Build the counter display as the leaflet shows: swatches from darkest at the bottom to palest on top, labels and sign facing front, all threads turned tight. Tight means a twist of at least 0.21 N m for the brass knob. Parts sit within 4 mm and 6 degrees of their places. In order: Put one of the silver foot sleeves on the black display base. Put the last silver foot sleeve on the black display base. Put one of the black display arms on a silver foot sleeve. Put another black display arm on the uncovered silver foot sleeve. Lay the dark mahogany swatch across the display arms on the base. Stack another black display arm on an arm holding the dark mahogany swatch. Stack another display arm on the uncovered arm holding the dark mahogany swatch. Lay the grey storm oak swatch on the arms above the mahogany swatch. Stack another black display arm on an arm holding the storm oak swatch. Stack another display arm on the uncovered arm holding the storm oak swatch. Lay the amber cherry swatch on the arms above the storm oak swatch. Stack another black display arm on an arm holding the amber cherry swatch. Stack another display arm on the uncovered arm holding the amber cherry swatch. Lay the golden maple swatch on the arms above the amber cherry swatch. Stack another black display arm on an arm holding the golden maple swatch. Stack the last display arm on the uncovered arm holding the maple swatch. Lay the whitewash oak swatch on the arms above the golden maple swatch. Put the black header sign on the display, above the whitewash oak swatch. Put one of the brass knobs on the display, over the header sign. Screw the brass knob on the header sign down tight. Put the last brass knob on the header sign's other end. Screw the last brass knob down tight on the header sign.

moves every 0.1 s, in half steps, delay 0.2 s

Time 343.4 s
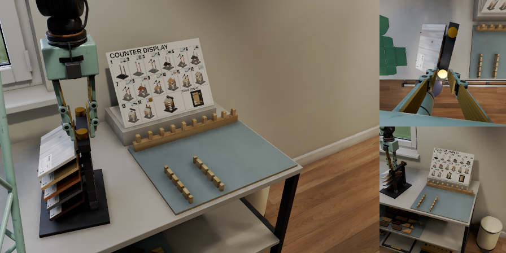C532 R431629447500600499589500546037e437479349

R500500500500416500500
R500500500500416500500
R500500500500416500500
R500500500500416500500
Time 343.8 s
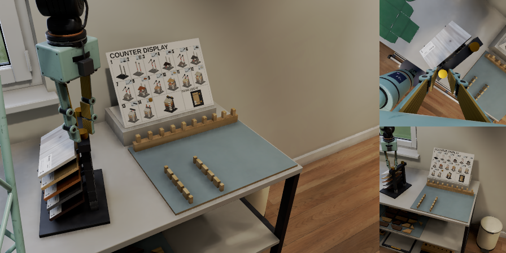C532 R431629447500600500545501589037e437479349

R500502500500416500500
R500500500502416501500
R500500500502416501500
R500500500500416500500
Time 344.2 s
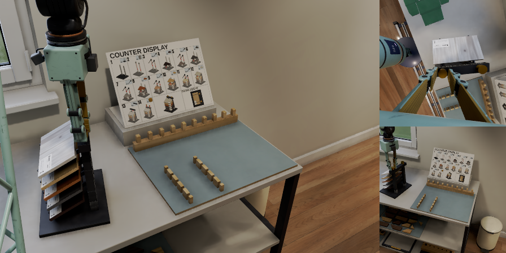C532 R431629447500600499486501599037e437479349

R500500500500416500500
R500500500500416500500
R501500498500416500500
R500500500500424500500
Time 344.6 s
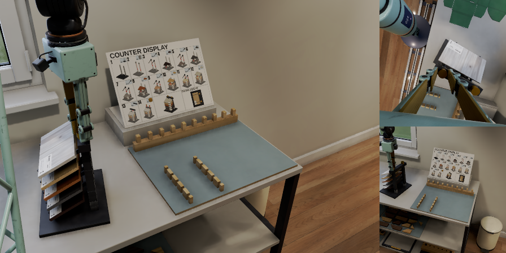C532 R431629447500600500431500572037e437479349

R500500500500436500500
R500500500500460500500
hold
hold
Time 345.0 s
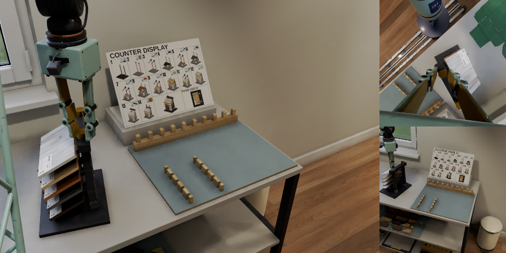C532 R431629447500600500403500526037e437479349

hold
R500500500500524500479
R500500500500548500500
R500500500500568500500
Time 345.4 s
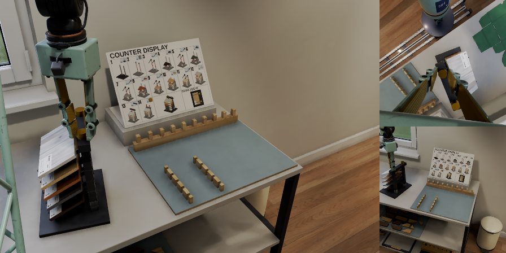C532 R431629447500600499402500519037e437479349

R500500500500580500500
R500500500500584500500
R500500500500584500500
R500500500500584500500
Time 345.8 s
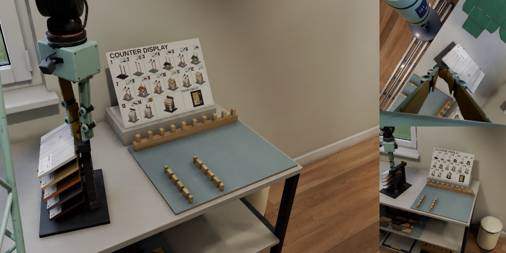C532 R431629447500600500420500560029e437479349

R500500500500586500500
R500500500500586500500
R500500500500584500500
R500500500500584500500
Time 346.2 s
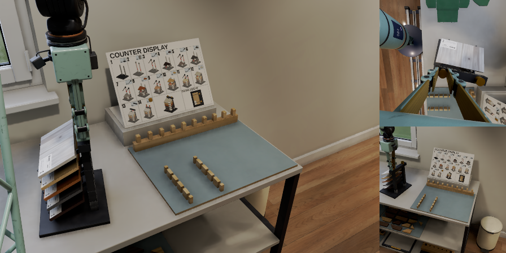C532 R431629447500600500469500595029e437479349

R500500500498584499500
R500500500498584499500
R500500500500584500500
R500500500499586502500
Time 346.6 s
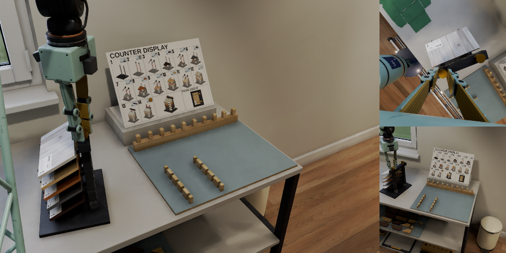C532 R431629447500600500530500596029e437479349

R500500500500586500500
R500500500498584499500
R500500500500584500500
R500500500500584500500
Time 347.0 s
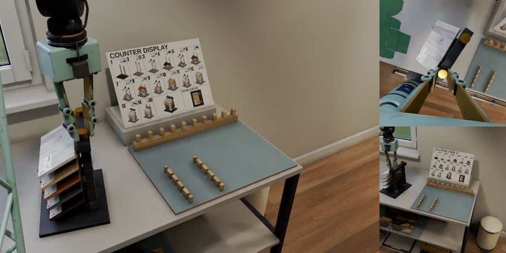C532 R431629447500600500580500561029e437479349

R500500500500584500500
R500500500500584500500
R500500500500586500500
R500500500500586500500
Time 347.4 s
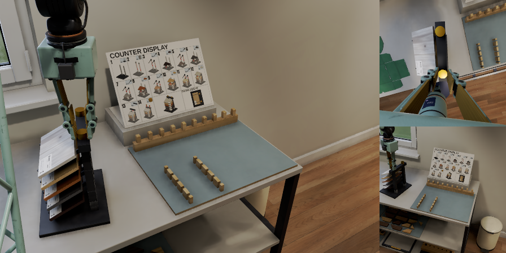C532 R431629447500600500600500504029e437479349

R500500500500584500500
R500500500500584500500
R500500500500584500500
R500500500500584500500
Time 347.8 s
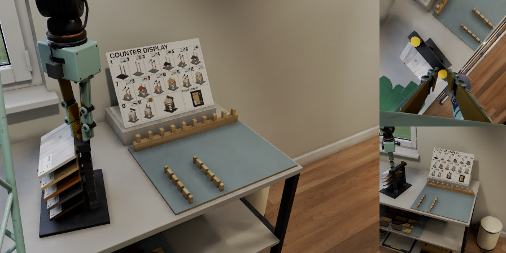C532 R431629447500600500583500445029e437479349

R500500500500584500500
R500500500500584500500
R500500500500584500500
R500500500500584500500
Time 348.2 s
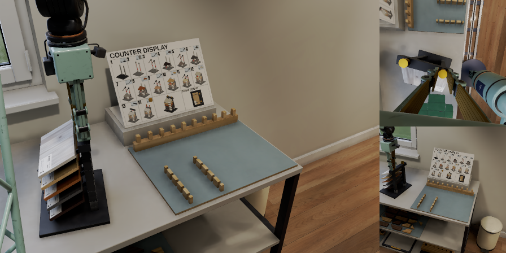C532 R431629447500600500536500407029e437479349

R500500500500584500500
R500500500499586502500
R500500500499586502500
R500500500498584499500
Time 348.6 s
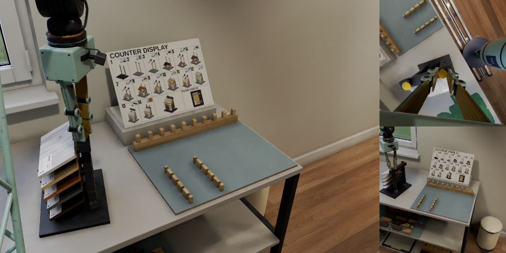C532 R431629447500600500476500403029e437479348

R499500502498584499500
R499500502500584500500
R500500500502574501500
R500500500502558501510
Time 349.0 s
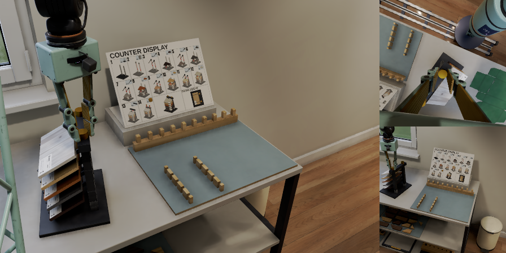C532 R431629447501600499424500435029e436479349

R500500500500516500508
R500500500500470500500
R499500502499438502500
R500500500499422502500
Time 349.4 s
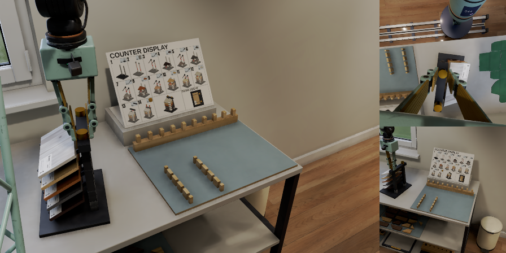C532 R431629447500600500405500468037e437479349

R500500500500416500500
R500500500500414500500
R500500500500416500500
R500502500500414500500
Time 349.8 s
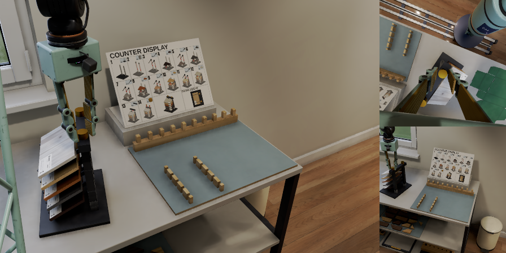C532 R431629447500600500434499425037e437479349

R501500498500416500500
R500500500502416501500
R500500500502416501500
R500500500500416500500
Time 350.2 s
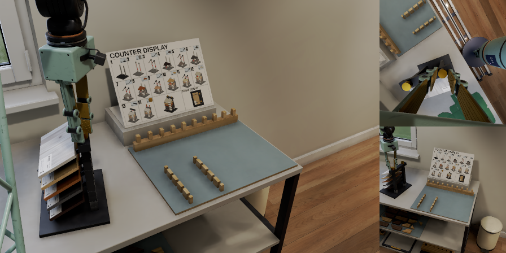C532 R431629447500600499489499401038e437479349

R499500502500416500500
R500500500500416500500
R501500498500416500500
R500500500500416500500
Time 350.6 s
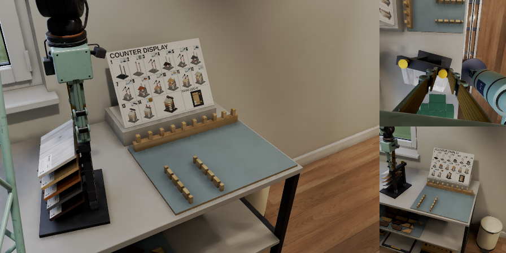C532 R431629447500600500549500413038e437479349

R500500500500414500500
R500500500500416500500
R500500500500416500500
R500500500500416500500
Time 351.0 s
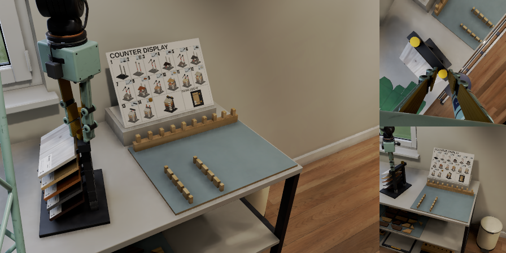C532 R431629447500600500590500457037e437479349

R500500500500416500500
R500500500500416500500
R500500500500416500500
R500500500502414501500
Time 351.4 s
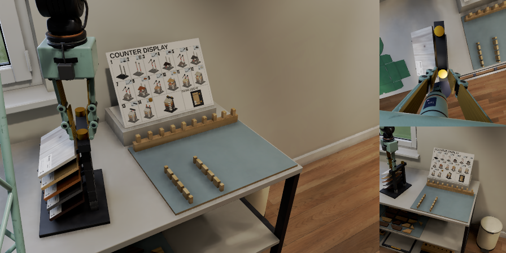C532 R431629447500600500599500517037e437479349

R500500500502416501500
R500500500500416500500
R500500500500416500500
R500500500500416500500
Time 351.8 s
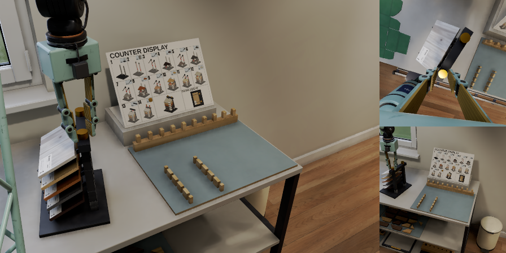C532 R431629447499600500571500571037e437479349

R500500500500416500500
R499500502500416500500
R500500500500414500500
R501500498500414500500
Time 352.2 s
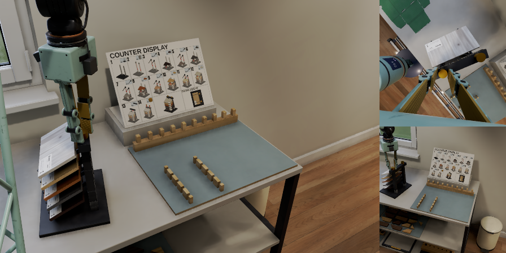C532 R431629447500600500517500599037e437479349

R500500500500416500500
R500500500502416501500
R500500500502416501500
R500500500500416500500
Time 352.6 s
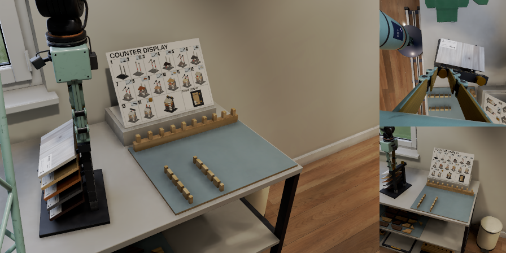C532 R431629447500600499456500590037e437479349

R499500502500416500500
R500500500500426500500
R501500498500438500500
R500500500500460500500
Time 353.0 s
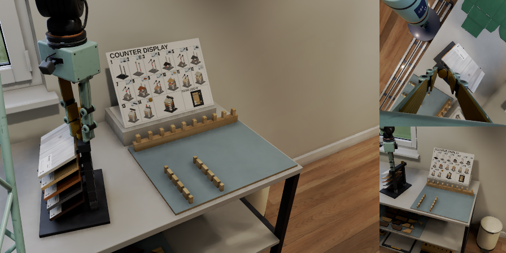C532 R431629447500600500412500548037e437479349

hold
hold
hold
R500500500500524500479
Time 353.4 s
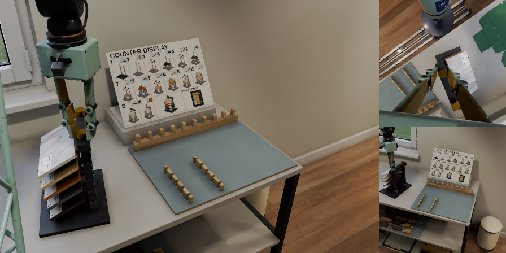C532 R431629447500600500402500519037e437479349

R500500500500548500500
R500500500500568500500
R500500500500578500500
R500500500500584500500
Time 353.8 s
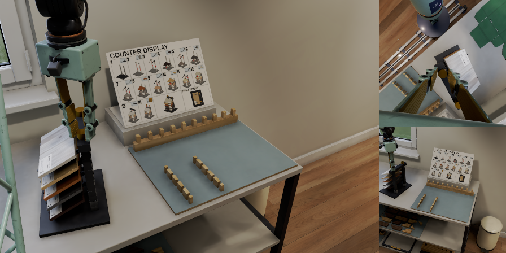C532 R431629447500600500406500535037e437479349

R500500500500586500500
R500500500500584500500
R500500500500584500500
R500500500500584500500
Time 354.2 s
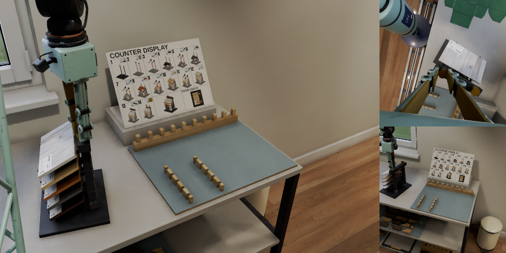C532 R431629447500600500442500581029e437479349

R500500500500584500500
R500500500500584500500
R500500500498586499500
R500500500498584499500
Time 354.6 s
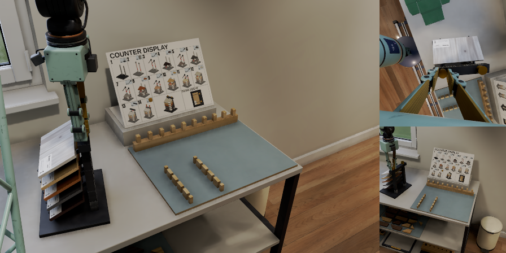C532 R431629447500600500499500600029e437479349

R500500500499584502500
R500500500500584503500
R500500500500586500500
R500500500498584499500
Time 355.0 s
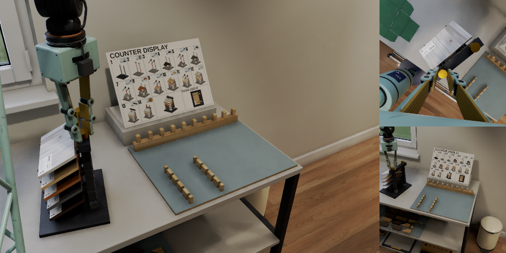C532 R431629447500600500557500582029e437479349

R500502500498584499500
R500502500500584500500
R500502500500584500500
R500502500500584500500
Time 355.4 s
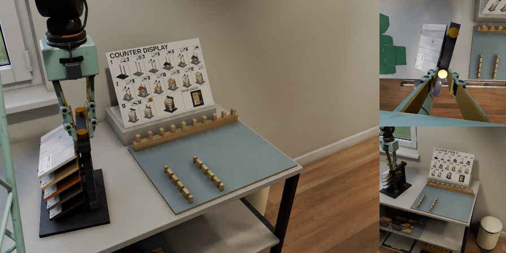C532 R431629447500600500594500534029e437479349

R500502500500586500500
R500502500500586500500
R500502500500584500500
R500502500500584500500
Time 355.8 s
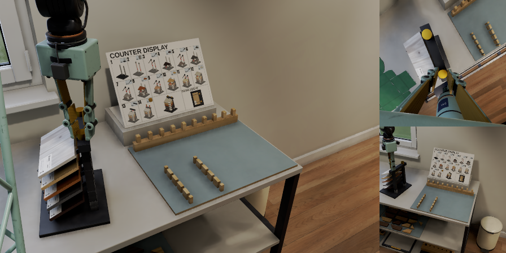C532 R431629447500600500596500473029e437479349

R500502500500586500500
R500502500500584500500
R500502500500584500500
R500502500500584500500
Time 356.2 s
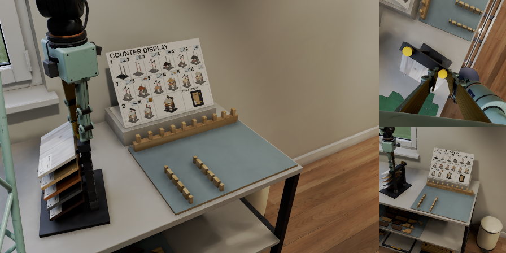C532 R431629447500600500563500422029e437479349

R500502500500584500500
R500502500500584500500
R500502500500586500500
R500502500498584499500
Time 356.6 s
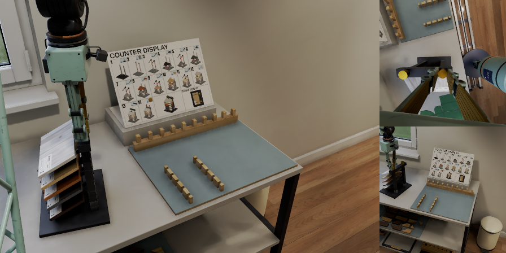C532 R431629447500600500507500400029e437479349

R500502500498584499500
R500502500500584500500
R500502500500584503500
R500502500500584500500
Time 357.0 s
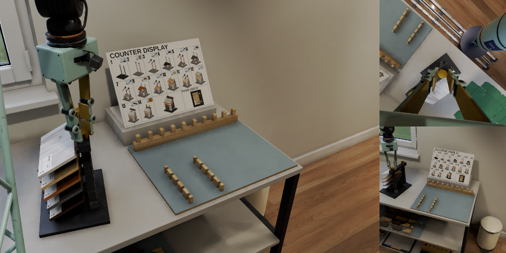C532 R431629447501600500447500415029e436479349

R500502500498576499500
R500502500500558500510
R500502500502516501508
R500502500502470501500
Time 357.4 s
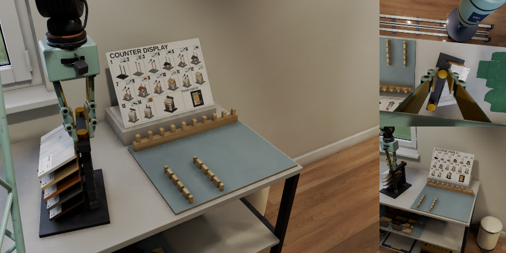C532 R431629447500600499409500459029e437479349

R499500502500438500500
R500498500500422500500
R499500502500416500500
R500500500500414500500
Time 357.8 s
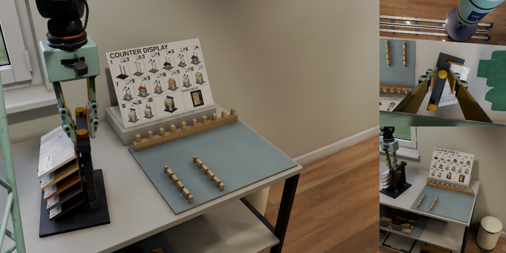C532 R431629447500600500414500449038e437479349

R500500500500414500500
R500500500500416500500
R500500500500416500500
R500500500500416500500
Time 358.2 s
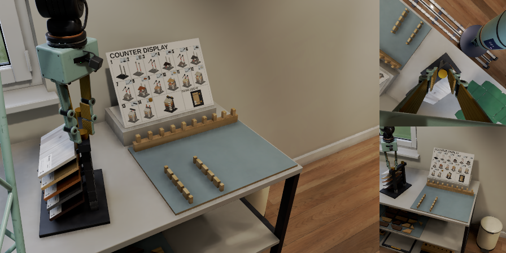C532 R431629447500600500460500409038e437479349

R500500500500416500500
R500500500500416500500
R500500500499416502500
R500500500499416502500
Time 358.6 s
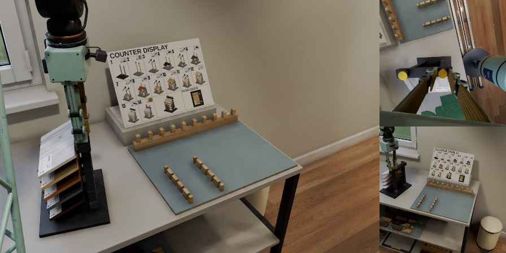C532 R431629447500600500520500402038e437479349

R500500500500416500500
R500500500502414501500
R500500500502416501500
R502500501500416500500
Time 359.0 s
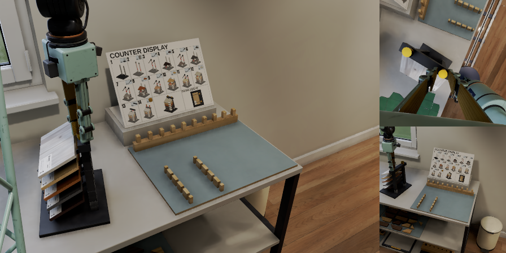C532 R431629447500600499573500431038e437479349

R500500500500416500500
R500500500500416500500
R501500498500416500500
R500500500500416500500
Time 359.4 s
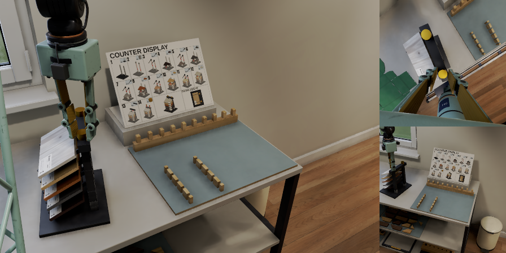C532 R431629447500600500599500487038e437479349

R500500500500416500500
R500500500500416500500
R500500500502414501500
R500500500502416501500
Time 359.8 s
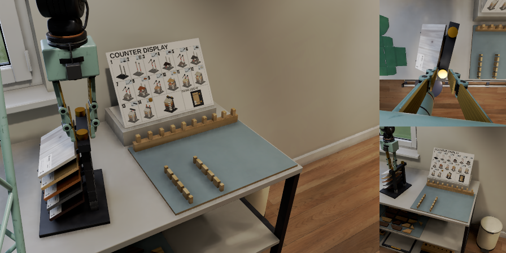C532 R431629447500600499589501546038e437479349

R500500500500416500500
R500500500500416500500
R500500500500416500500
R500500500500416500500
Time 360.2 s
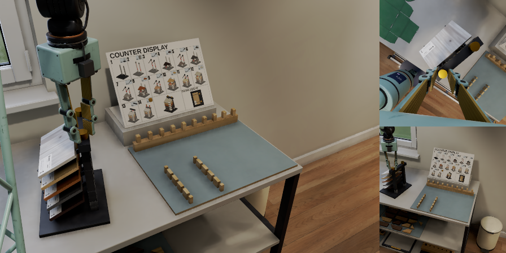C532 R431629447500600500545501589038e437479349

R500500500500416500500
R500500500502416501500
R500500500502416501500
R500500500500416500500
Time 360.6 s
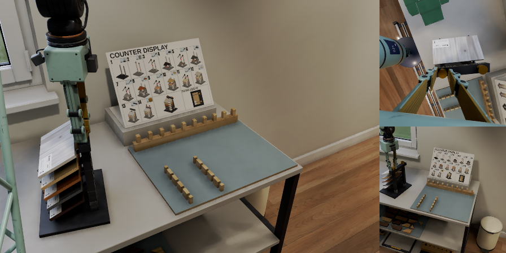C532 R431629447500600499486501599038e437479349

R500500500500416500500
R500500500500416500500
R500500500500416500500
R500500500500424500500
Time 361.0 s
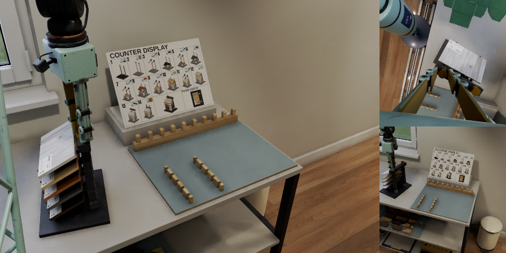C532 R431629447500600499431500572038e437479349

R500500500502436501500
R500500500502460501500
hold
hold
